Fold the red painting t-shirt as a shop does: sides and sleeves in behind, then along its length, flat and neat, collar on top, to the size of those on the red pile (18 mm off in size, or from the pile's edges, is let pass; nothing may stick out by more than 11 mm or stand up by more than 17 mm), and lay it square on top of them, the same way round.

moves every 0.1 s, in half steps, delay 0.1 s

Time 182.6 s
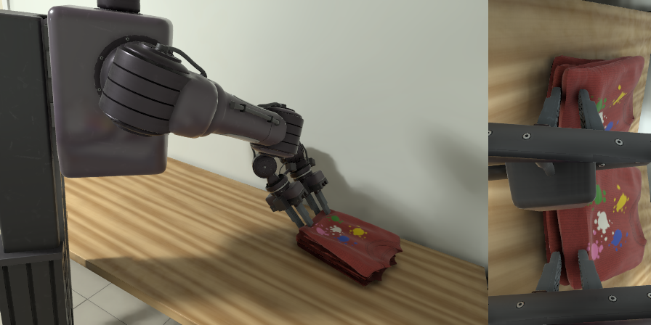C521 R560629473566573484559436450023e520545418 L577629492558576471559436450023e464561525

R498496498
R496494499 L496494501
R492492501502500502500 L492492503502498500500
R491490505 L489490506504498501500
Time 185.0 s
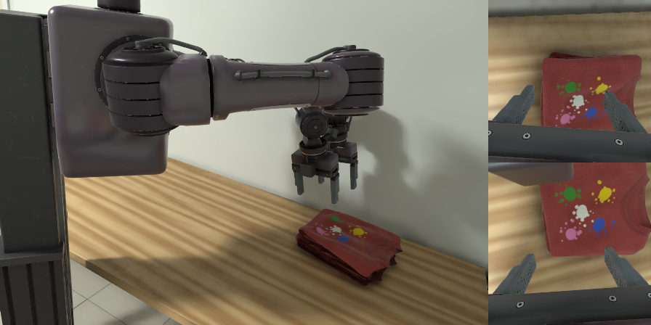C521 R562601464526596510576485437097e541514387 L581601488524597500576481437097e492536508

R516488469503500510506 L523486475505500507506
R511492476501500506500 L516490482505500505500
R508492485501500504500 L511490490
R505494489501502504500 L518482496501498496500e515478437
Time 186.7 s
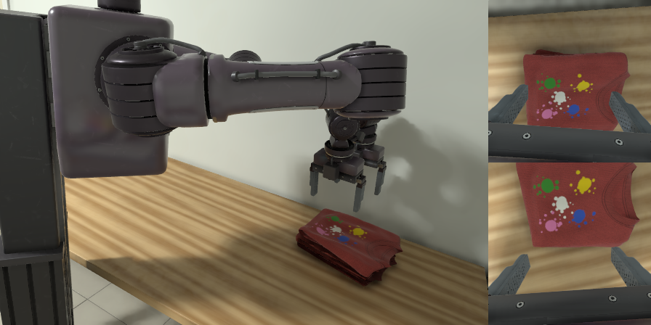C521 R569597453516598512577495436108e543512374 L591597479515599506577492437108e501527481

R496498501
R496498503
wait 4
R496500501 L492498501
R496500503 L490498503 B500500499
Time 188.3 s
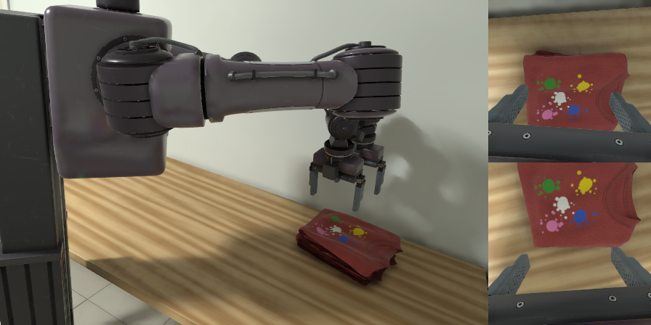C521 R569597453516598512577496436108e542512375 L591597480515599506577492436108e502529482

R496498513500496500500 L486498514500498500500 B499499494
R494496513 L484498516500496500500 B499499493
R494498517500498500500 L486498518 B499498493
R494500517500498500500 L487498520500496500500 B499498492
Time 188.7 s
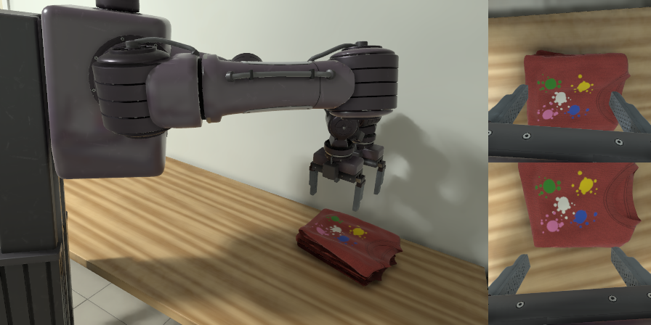C521 R569597454515598512577496436108e540512375 L591597480515599506577492437108e503529482

R494498517500496500500 L487498520 B499499492
R495498519500496500500 L487498520500498500500 B499499492
R493498521500496498500 L485498524500496500500 B499499492
R493498521500496498500 L483498525500496500500 B498498491
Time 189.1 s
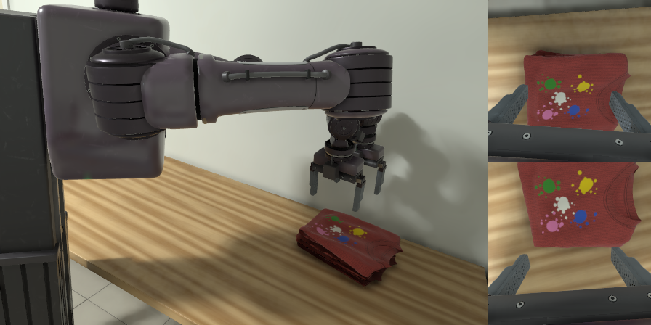C521 R569597454516598512577495437108e538513376 L591597480515599506577492437108e504530483

R493498521500496500500 L485498524500496498500 B498498491
R493498519 L485498522500496498500 B499498491
R493498521502496500500 L485498522500496500500 B499499490
R493500523 L486498526500496500500 B498499490
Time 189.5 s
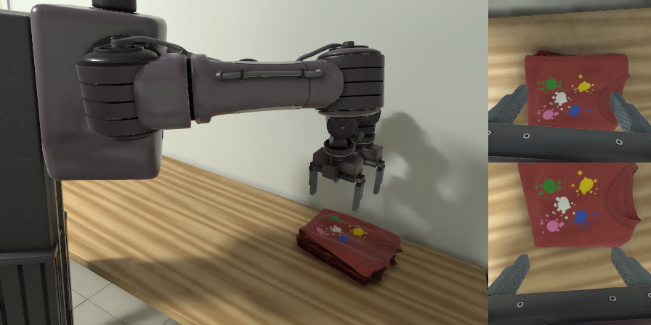C521 R569597454516598512577496437108e536513377 L591597480515599506577492437108e505533484

R493498521500496500500 L486498526500496500500 B498498490
R491498521500496500500 L484498527500496500500 B499498490
R493498521500496500500 L485498522500496500500 B499498490
R493500523500496500500 L487498524500496500500 B499498490
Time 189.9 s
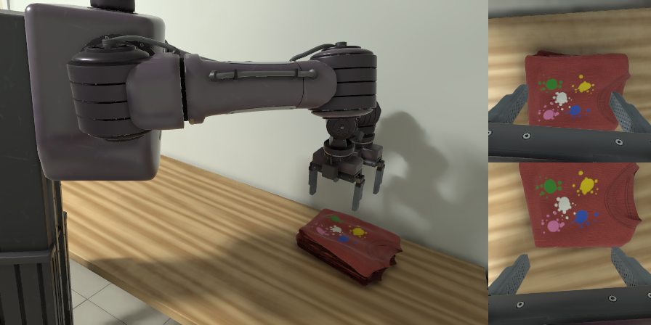C521 R569597454515598512577496436108e534513377 L591597480515599506577492437108e505534485

R493498523500496500500 L485498524500496500500 B498498490
R493498521500496500500 L486498526500496500500 B498499490
R493498521500496498500 L485496524500496500500 B499499490
R491498521500496498500e490496530 L485496524500496500500 B499498491
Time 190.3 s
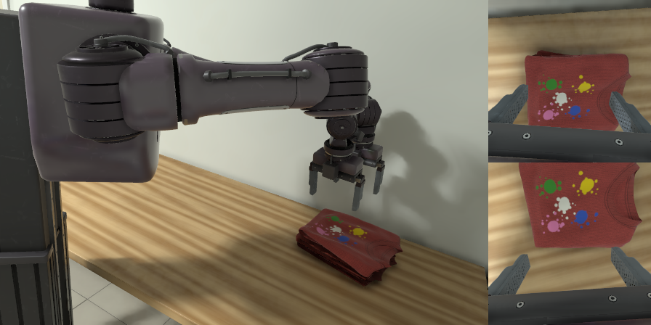C521 R569597454515598512577496437108e531514378 L591597480515599506577492437108e506536485

R493500521500496500500 L487500522502496500500e495516507 B499498491
R495498519502496500500 L487500520502496500500e492530503 B498498491
R495498519502496500500 L487498522500496500500e492532499 B498499490
R494498517500496500500 L485496522500496500500e492528501 B499499491
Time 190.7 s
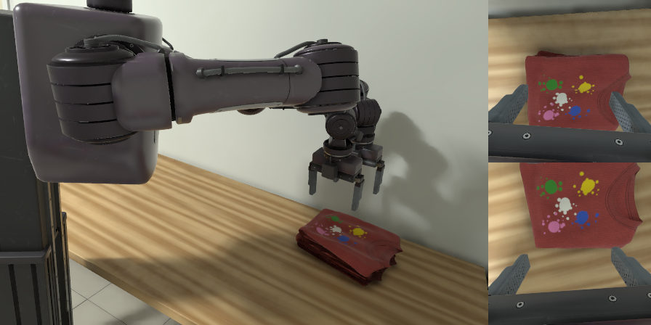C521 R569597454516598512577496437108e528513379 L591597480515599506577492437108e506542484

R493498519500496500500 L487498520500496500500e492524501 B499498491
R495498519500496500500 L487500520e494518499 B499498492
R494498515 L488498518500496500500e494518501 B499499492
R492498513500498500500 L488496518e494516501 B499499492
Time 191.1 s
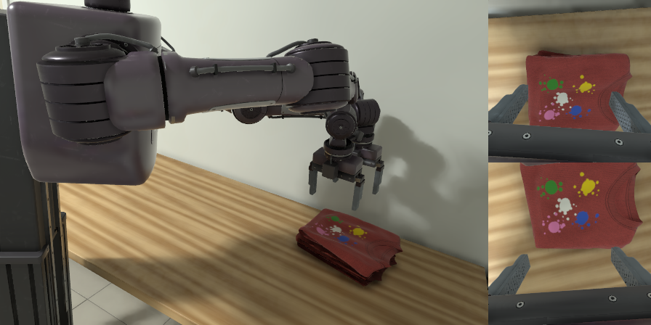C521 R569597455515598512578496437108e526513381 L591597481515599506577492437108e506546482

R494498515500496500500 L488496516502498500500e496510501 B499499493
R494498513 L488496514502498500500e496510501 B499499494
R493498511502498500500 L488496514500498500500e496510501 B499499494
R495498511 L488498512e494512503 B499499494
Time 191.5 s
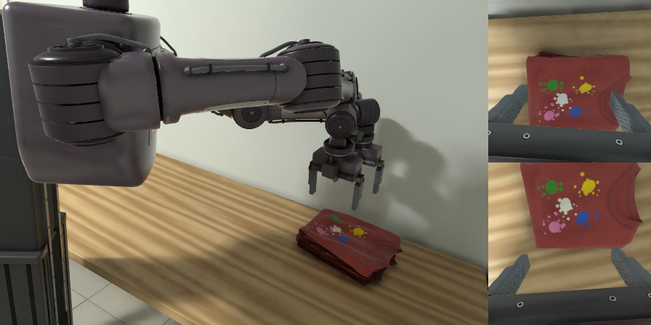C521 R568597455515598512577496437108e523514382 L591597481515599506578492438108e506549480

R495498509500498500500 L489496510502500500500e496508503 B499499494
R493498509 L489496510502498500500e497506505 B499499495
R495498507500498498500 L491496509500498500500e497504505 B499499496
R495500505 L491496507e497504505 B500499496
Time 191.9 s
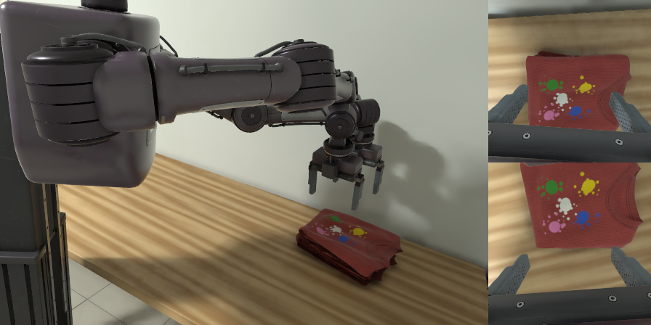C521 R569597455515598512577496437108e521514383 L591597481515599506577492437108e506551478

R494500503500498500500 L491496505e499504504 B500499497
R498498502 L492496503500498500500 B500500498
R498498500 L492496503 B500500498
R496498501
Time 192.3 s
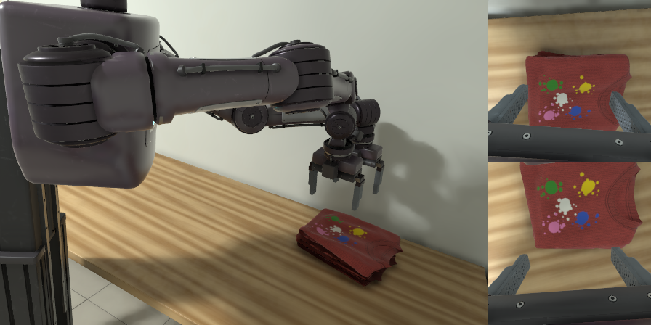C521 R569597455516598512577495437108e520514383 L591597481515599506577492437108e507552477

L492496499
R495498497
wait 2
L493496497500500500500
R497504496e497510507 L493502497e499506504
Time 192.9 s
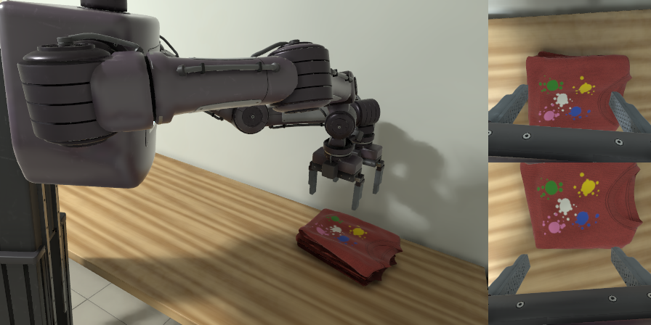C521 R569597455516598512577495437108e520514384 L591597481515599506578492437108e507552477

R497518496e497524507 L493516497e499520504
R495534497e497540508 L493532497e499534506
R495546497e497550508 L496544499e497542508
R498548498e497550508 L496544499e497544508
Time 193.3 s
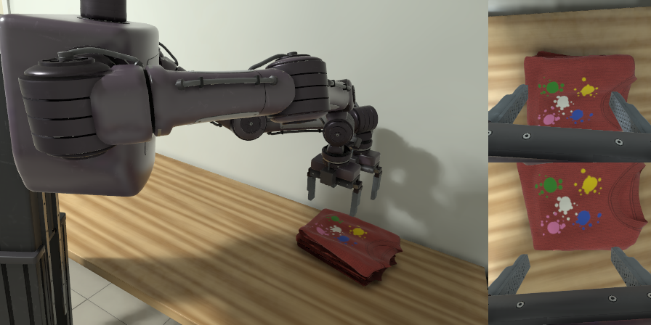C521 R569603455516598512577495437108e520519384 L591603481515599506577492437108e506557477

R497542496e497546507 L493538497e499540504
R497534496e497540507 L493532497e501536504
R497532496e497540507 L493532495e501536504
R495528497e497538507 L493526497e502532502
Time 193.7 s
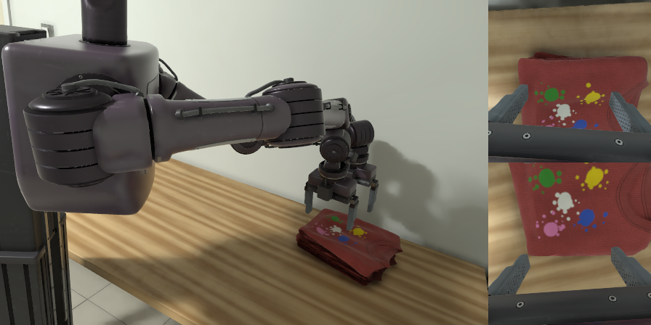C521 R569613455516598512577495437108e520528384 L591613481515599506578492437108e506566477

R495516497e497528507 L495514497e504520501
L495500497
hold
R497498496
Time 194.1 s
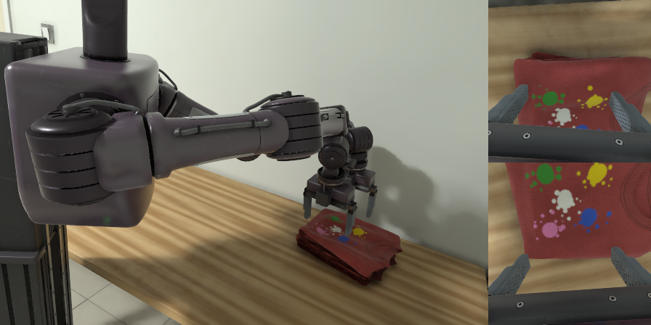C521 R569616455516598512577495437108e520533384 L591616481515599506577492437108e507571477

hold
hold
R497500494 L498496498500500498500
R498498488500500500490 L502496498499500496488
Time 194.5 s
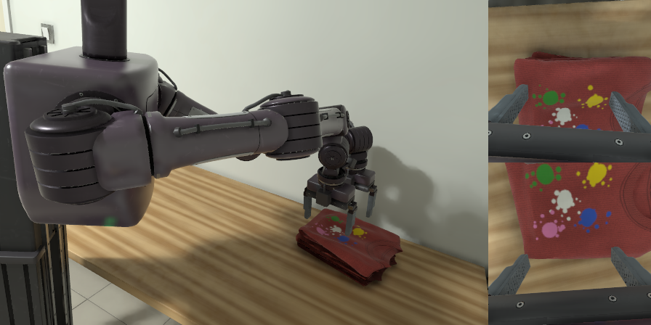C521 R569616455516598512577495437108e520533384 L591616481515599506578492437108e507571477

R499498482 L508496497497502496500e495508511
R501498478500500500479 L514494496497502494474
R504500473 L520496495497500492500
R506500471500500502470 L524496497497498490470
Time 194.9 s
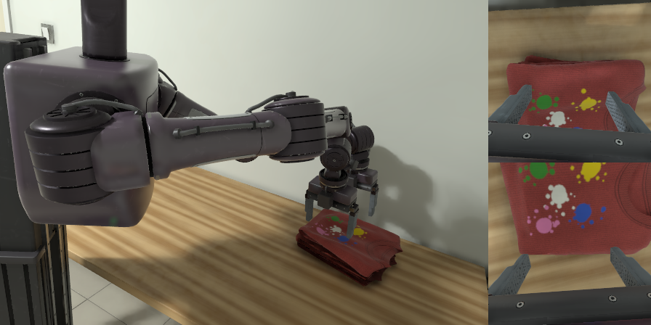C521 R569616451515598512577495437099e521533381 L594615481519598504577488437091e506572478

R506500469 L528496498496498488500
R505500467502500502490 L530494498496500488486
R505500467 L530496498496500488500
R507500467500500502492 L530496496496500488488
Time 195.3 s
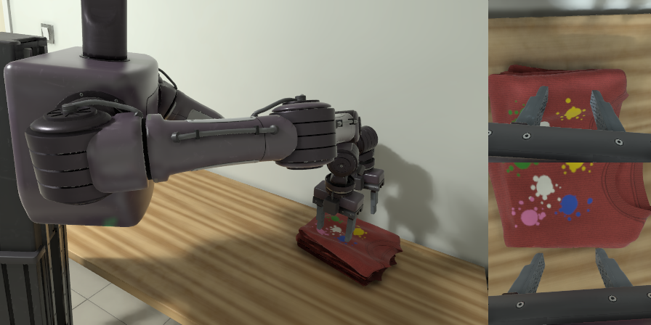C521 R571616445514598513577497437067e524533374 L602615481527596501576480438056e505571481

R508500471500500502500 L528496496497500490500
R508502471500500502492 L528496498497498490489
R508504471500500502500 L530500496497498490500
R512508468500500502494 L530500496497500490490
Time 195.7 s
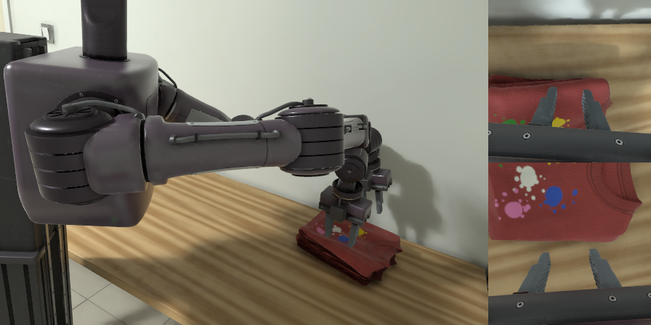C521 R574617439513598513578498437051e525533369 L609615481533594499575473439033e506569483

R512514470 L532502496496500488500
R512518472500502502497 L534506497496498488492
R509520477 L530512498497498490500
R508520483 L526514496497500492496
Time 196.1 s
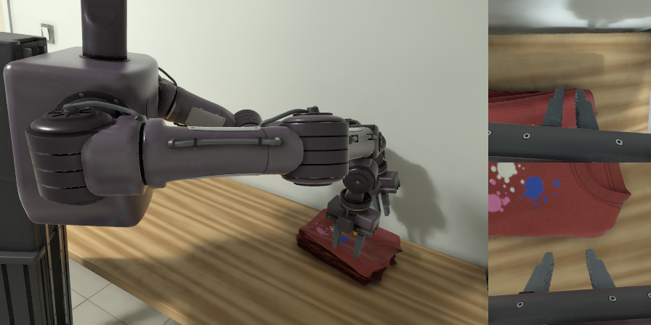C521 R577620433511599513577500436042e526534365 L617617480541591496573465441015e508565482

R504524487 L519516493497500492500
R503526492 L511516492497498492500
R501526494 L503522493e502500486
R499526496 L499524494499500496500e502506486
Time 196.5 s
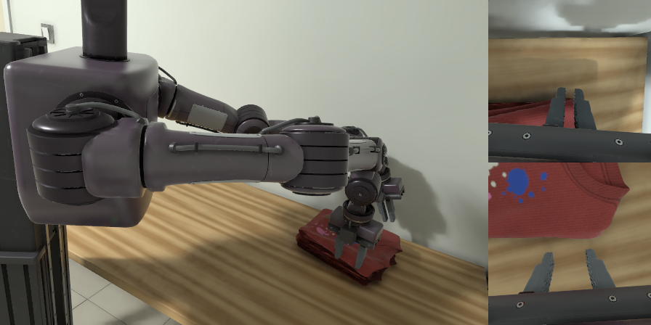C521 R579626431511599513577500436042e526538364 L623621480545589494571460442011e510561479

R499524496 L495526493497500496500e501504490
R499520496 L495522495497500496503e503498490
R498518498 L493518497e503496490
R496514499 L492512497e501500492
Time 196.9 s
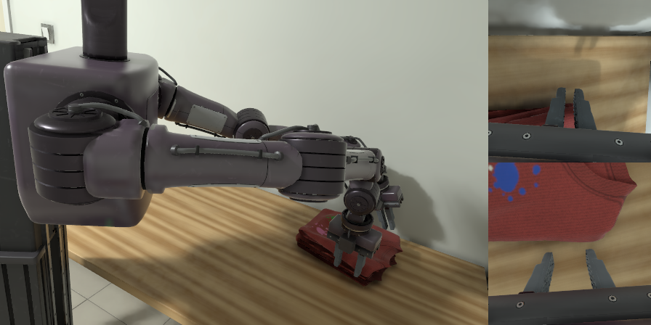C521 R579632430511599513577500436042e526541365 L624628479547588493570458443011e510562477

R495506497 L489504495
R497500496 L490498497500500500496
hold
hold
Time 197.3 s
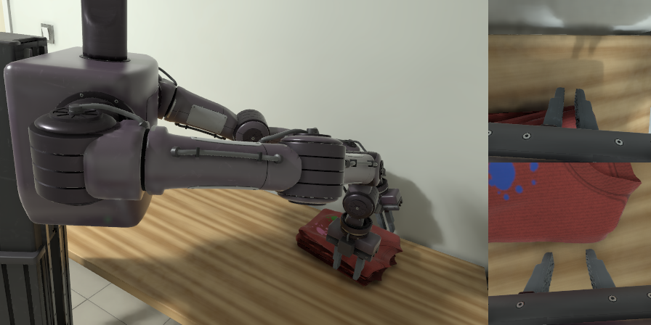C521 R579633430511599513577500436042e526542365 L624629479547588493571458443014e510563477

hold
hold
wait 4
R497498496
R497498494
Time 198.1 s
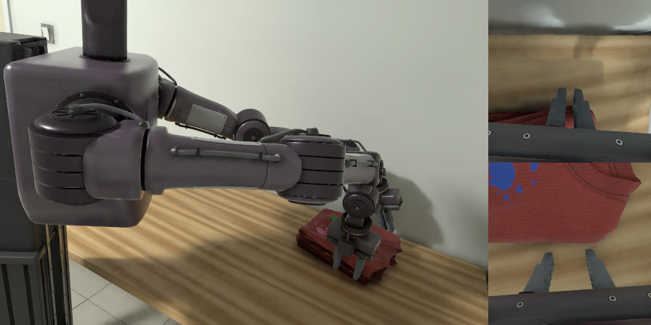C521 R579633430511599513577500436042e526542366 L624629479547588493570458443009e510562476

hold
hold
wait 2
Re496524503
R496498499e496538501
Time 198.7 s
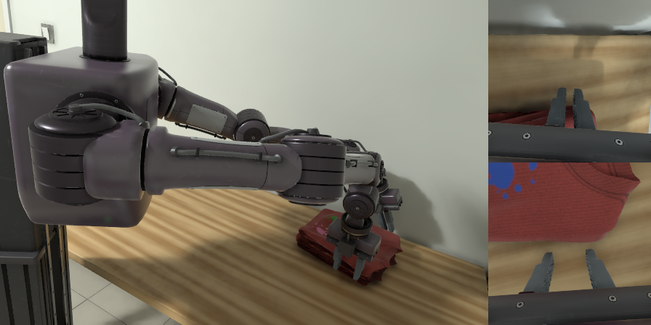C521 R579633430511599513577500436042e526542365 L624629479547588493570458443009e510562476

Re497544505
Re495540507
Re493544507 L490498497
Re491542507
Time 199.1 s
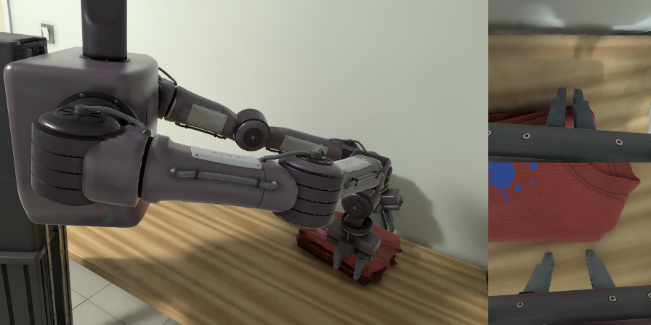C521 R579633430511598513577500436042e526553364 L624629479547588493570458443009e510562476

Re491536509
Re490534512
Re488536514
Re488532514
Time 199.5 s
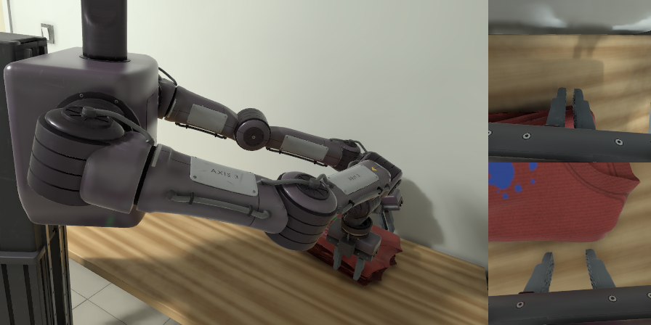C521 R579633430511598513577500436042e524559364 L624629479547588493570458443009e510562476

Re488530514
Re488526516
Re488524516
R498498498e486526516
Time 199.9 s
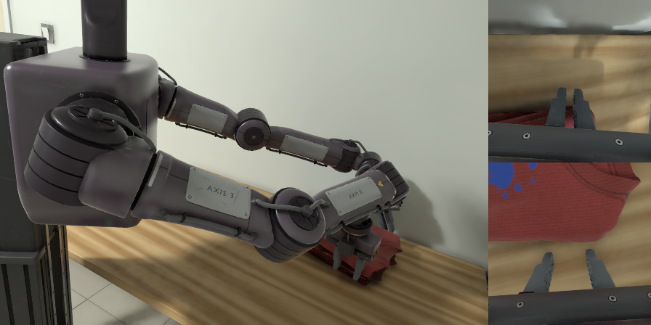C521 R579633430511599513577500436042e522566366 L624629479547588493570458443009e510562476

Re484526516
Re484524518
Re484524518
Re482524519
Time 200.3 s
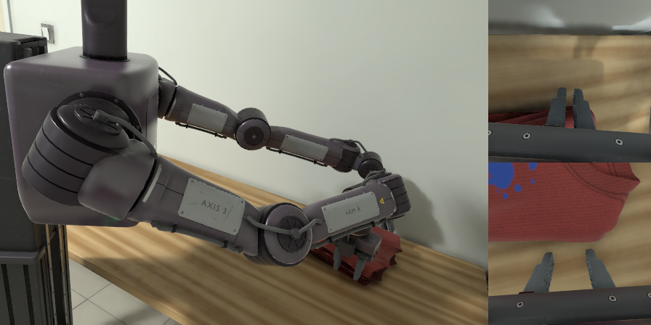C521 R579633430511599513577500436042e518573369 L624629479547588493570458443009e510562476

Re482522517
Re480524517
Re478526517
Re478526517
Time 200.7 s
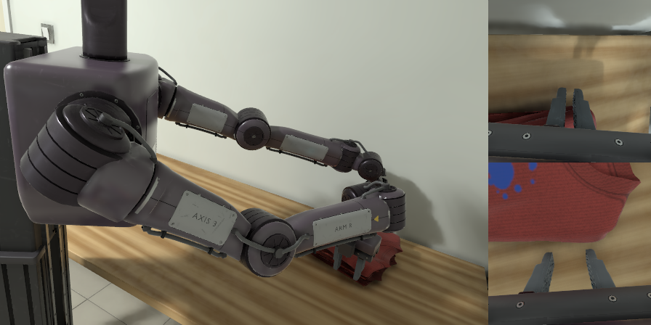C521 R579633430511598513577500436042e514579373 L624629479547588493570458443009e510562476

Re476526516
Re474526514
R496498499500498500500e483514510 L489496495
R494500501496498503500e501496508 L489502493500500498500e496518499
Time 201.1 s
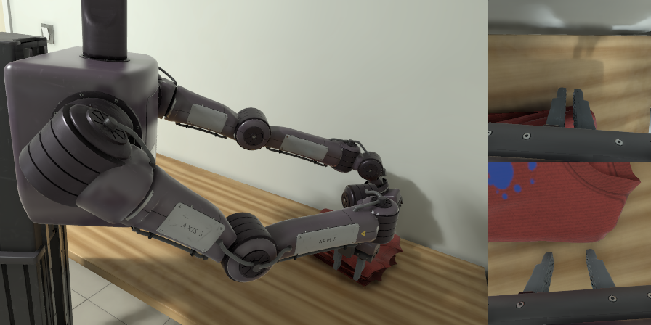C521 R579633430511599513577500436042e507586377 L624629479547588493570458443009e510562476

R496500503495500505500 L489506493e493524497
R497500505495500505500 L489506493e495514495
R497500505495500505500 L489502491e499506494
R497498505495500505500 L489502491e499504494
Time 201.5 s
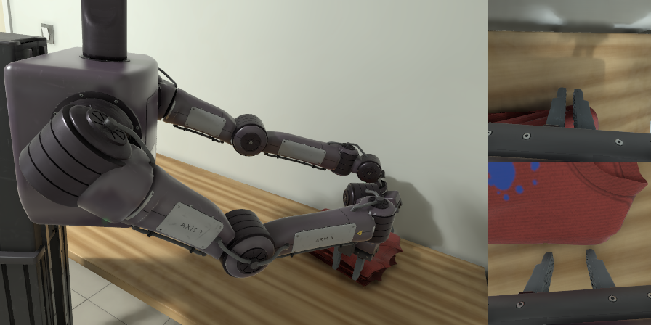C521 R579634431507599510578500437042e508584379 L624631478547588493570457443009e509566476

R496498503494500503500 L489500493e499502496
R498498502494500503500 L489498491500500500497
R499498504 L489498491
R501496504498500502500 L489496491
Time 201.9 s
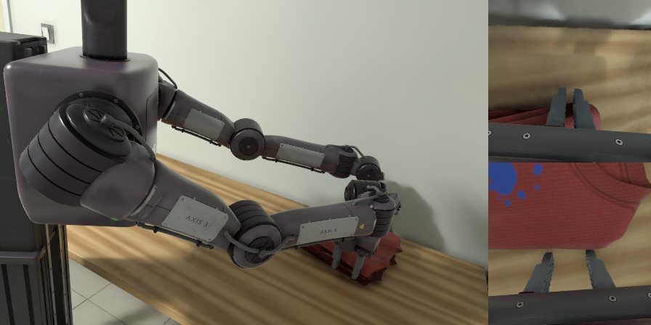C521 R579634432504600505578500437042e510580380 L623632477547588493570458443009e508569475

R500496502496500503500 L487496492
R500494502 L489496491502500500507
R499496504 L491494493
R498494502500500502500 L489494493
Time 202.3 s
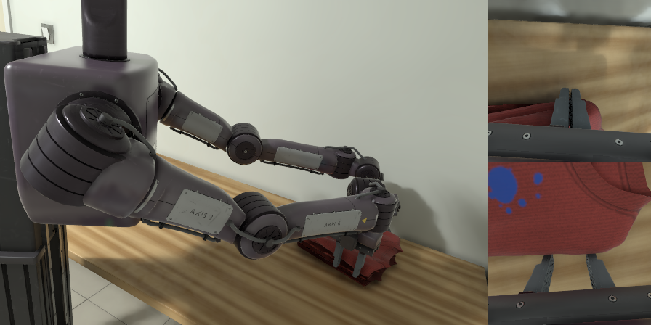C521 R580634434503600503578500437042e512576382 L622632476547588493570458443002e506572475

R498490500 L491492495
R498488500 L493488495
R496490499 L493486495
R498490498 L491486495
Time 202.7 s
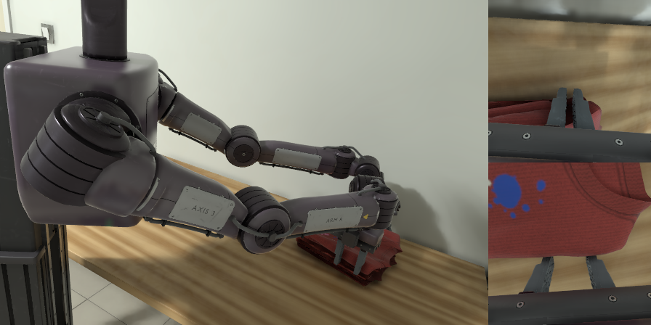C521 R580633435502600503578501437042e513574382 L621631475547588493570458443008e505574475

R498490500 L491488495
R498494500
R498496500 L493496495
R500498500
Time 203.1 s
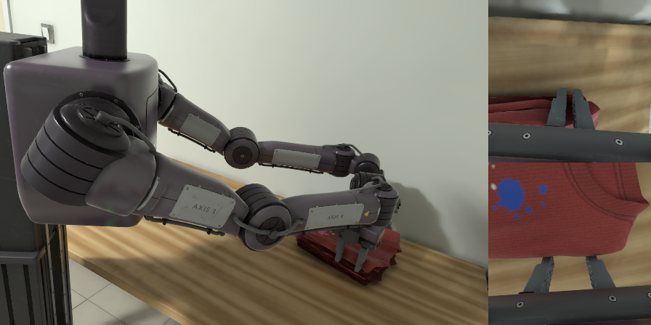C521 R581631435502600503578501437042e513573383 L621629475547588493570458443008e505576475

R498498500500500498497 L491496493
R498498500500500498496 L491496493
R500496502500500500508 L491498493
R500496502 L493498493
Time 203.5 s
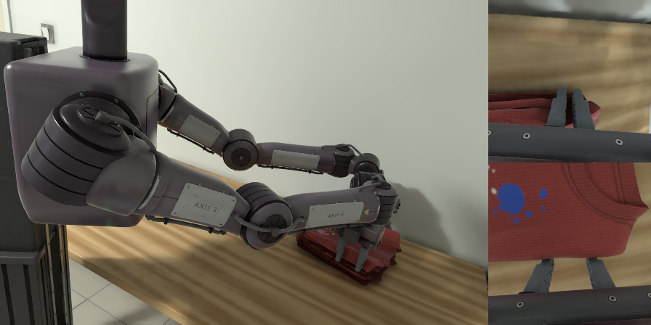C521 R581631436502600503578500437042e513572383 L620629474547588493570458443008e504577475

R500496502 L493496493
R498498502 L491496493
R498496502 L491498493
R501498504 L491498493
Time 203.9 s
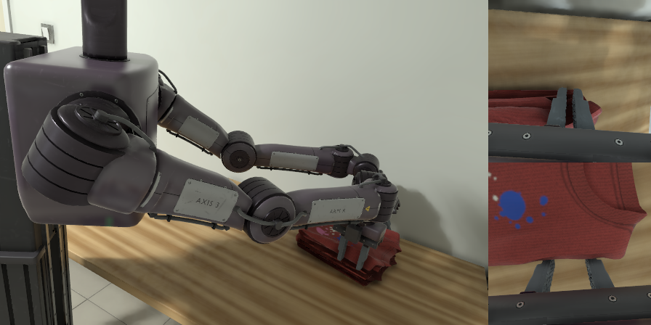C521 R583631437502600502578500437040e514570384 L619629473547588493570458442008e503578475

R501498504 L491498491
R500498502 L491498491
R500496502 L493496493
hold
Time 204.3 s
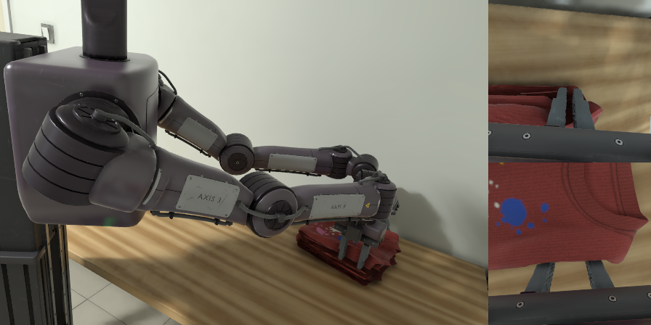C521 R584631438502600502577500437040e515567385 L618629471547588493570458442008e502580475

hold
hold
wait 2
R493496495 L493496497
R491496495
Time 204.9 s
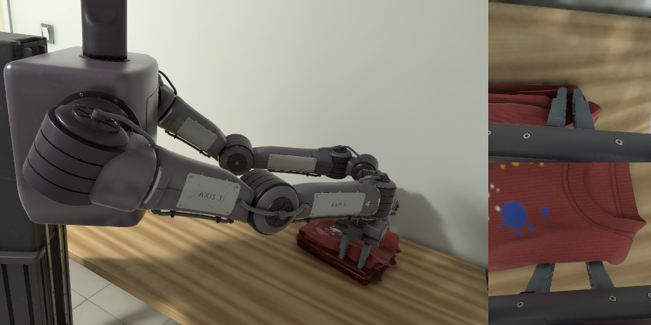C521 R584631439502600502578500437040e515567385 L618629471547588493570458442008e502580475

hold
hold
hold
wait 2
R491498491 L500498502
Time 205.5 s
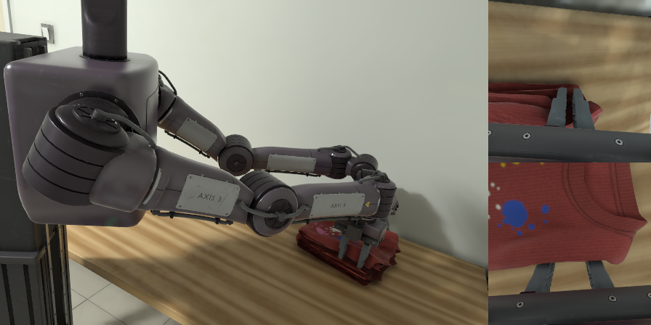C521 R584631439502600502578500437040e515567385 L618629471547588493570458443008e502581475

R486498488502500500500 L505498507
R484498484 L508496513
R483496480 L510494517
R483496480 L510496517498500500500
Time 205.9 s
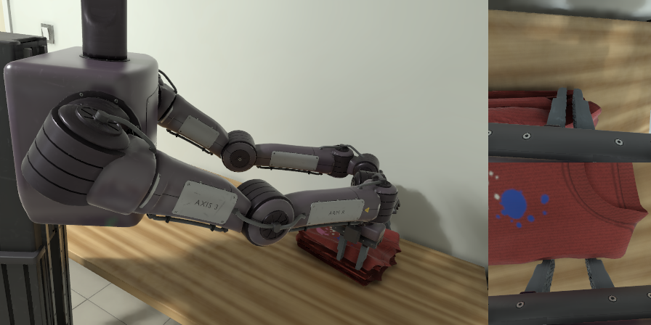C521 R582631436502600503577500437040e514571383 L620629474547588493570458442008e503578475

R483498482 L510496515
R484498484 L508496513
R486496486 L503494510
R491496491 L497494505
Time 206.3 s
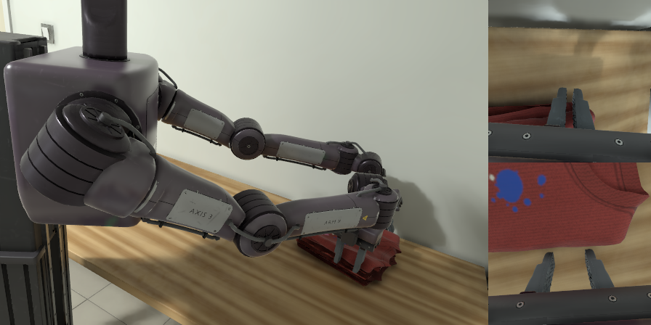C521 R579631433502600503577500437040e512576382 L623629477547588492570458443008e508569476

R493498495
hold
hold
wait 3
R498496498
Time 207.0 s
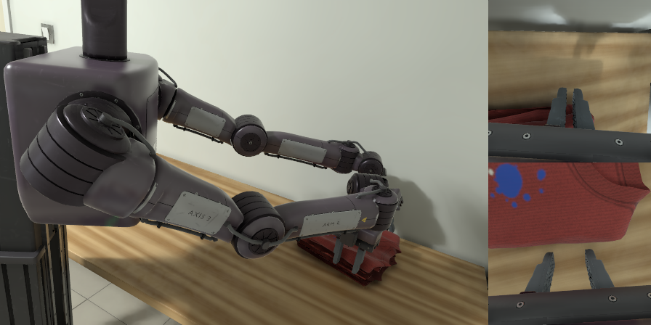C521 R579631433502600503577500437040e511577382 L624629478547588492570458443008e509566476

hold
hold
R495494497 L492492497
R495490495 L490484497502502500500
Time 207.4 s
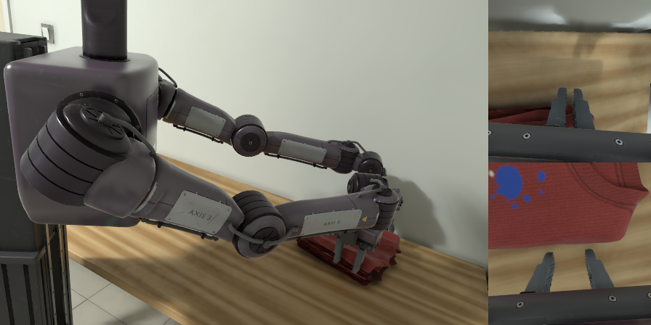C521 R579631433502600503577500437040e511577382 L624629478547588492570458443008e509566476

R495484493502500500500 L486478500
R493480493504500499500e510486499 L486474502502500502505
R493474493504500499500e514480498 L484468502501500504500
R496470488504500501504e510482501 L484462502501500506510
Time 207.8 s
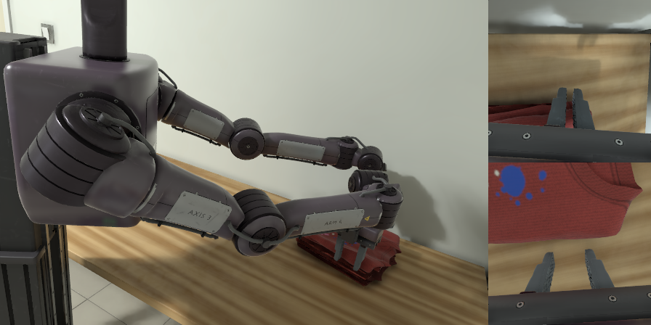C521 R579628432503600505577501437040e511576383 L622624479546589493570459442008e507569477

R496468488506500501500e510480501 L480464503503500506500
R494470489506500501506e514474498 L480462501503502506519
R495480491e512480496 L476464501503502510500
L476466501503500510500
